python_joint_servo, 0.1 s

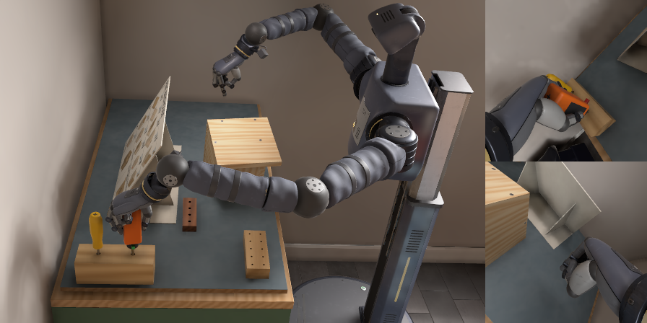R joints 121 62 -114 111 89 -55 26, 539 -239 208, 0 0 -100, 90 43 0, 0, tips 21 44 80, 17 48 124, 7 43 74, -10 40 66, -22 39 59. L joints 86 48 -70 49 80 -64 -8, 714 458 177, 1 3 -100, -99 12 0, 33, tips 32 -21 123, 21 -73 126, 5 -66 124, -10 -43 56, -22 -42 51. Torso joints 691. Base. Camera 465 1508 1093, 0 -83 -55, -100 -5 8
right.servo_j([2.106, 1.079, -1.983, 1.939, 1.555, -0.953, 0.454])
right.gripper.move(0.000)
right.move_thumb(0.021, 0.044, 0.080)
right.move_index(0.017, 0.048, 0.124)
right.move_middle(0.007, 0.043, 0.074)
right.move_ring(-0.010, 0.040, 0.066)
right.move_little(-0.022, 0.039, 0.059)
left.servo_j([1.502, 0.835, -1.217, 0.857, 1.395, -1.118, -0.147])
left.gripper.move(0.033)
left.move_thumb(0.032, -0.021, 0.123)
left.move_index(0.021, -0.073, 0.126)
left.move_middle(0.005, -0.066, 0.124)
left.move_ring(-0.010, -0.043, 0.056)
left.move_little(-0.022, -0.042, 0.051)
torso.move(0.691)
base.move(0.000, 0.000, 0.000)

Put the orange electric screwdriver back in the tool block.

right.servo_j([2.106, 1.081, -1.983, 1.941, 1.555, -0.954, 0.454])
right.move_thumb(0.021, 0.045, 0.080)
right.move_index(0.017, 0.047, 0.125)
left.servo_j([1.503, 0.838, -1.217, 0.865, 1.393, -1.120, -0.141])
left.gripper.move(0.035)
left.move_thumb(0.032, -0.020, 0.123)
left.move_index(0.021, -0.076, 0.126)
left.move_middle(0.005, -0.068, 0.124)
left.move_ring(-0.011, -0.042, 0.056)
